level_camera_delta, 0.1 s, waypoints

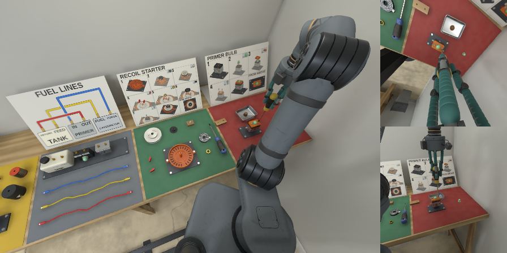R 365 530 471, -1 100 1, -2 -1 100, 32. Camera 772, 0 84 54, 100 0 0

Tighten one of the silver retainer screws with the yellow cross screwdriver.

R500503501499550500483
